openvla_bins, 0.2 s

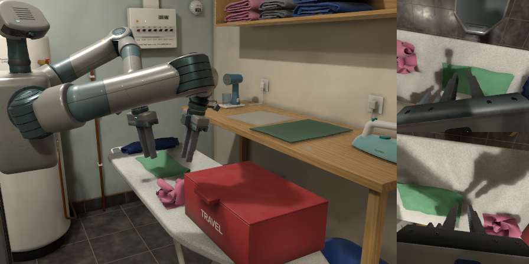R -43 91 1298, -21 95 25, 45 32 -83, 29. L -181 85 1332, 18 95 25, -69 -6 72, 29. Base. Camera 1369, -2 -97 -25

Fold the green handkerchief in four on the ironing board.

126 133 137 126 128 130 57 138 139 115 135 150 132 58 128 128 128
